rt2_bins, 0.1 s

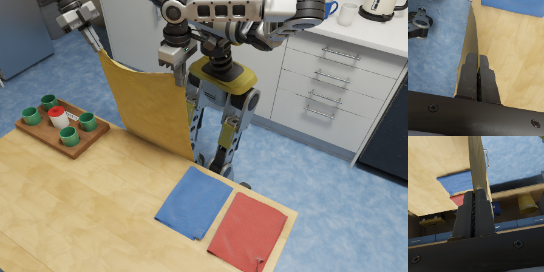R 427 -144 1178, -8 50 -86, -99 -15 0, 2. L 379 157 1168, -1 0 -100, 99 15 -1, 2. Base. Camera 886 656 1691, -54 -44 -72, -64 77 1

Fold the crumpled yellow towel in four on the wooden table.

0 135 129 127 128 128 128 254 135 129 127 128 128 128 254 128 128 128
